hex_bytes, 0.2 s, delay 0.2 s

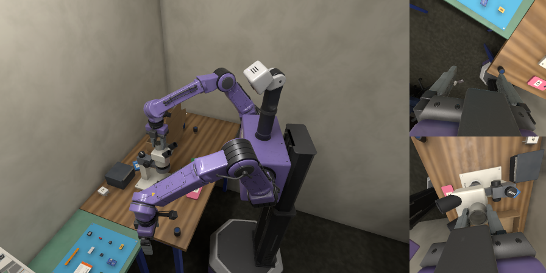R -209 782 885, -1 100 0, -94 -1 33, 40. L -180 857 454, 0 100 0, 6 0 100, 94. Base. Camera 1084, 1 63 77, 100 -2 0

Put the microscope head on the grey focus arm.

7FF803859800800800B05800800800800800800000800800800
